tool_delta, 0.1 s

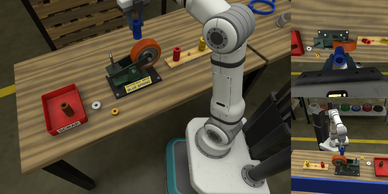R -62 431 659, 1 100 1, 85 -1 52, 38. Base. Camera 741, -5 82 57, 100 6 0

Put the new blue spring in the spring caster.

R508434499500500485491 B500500500
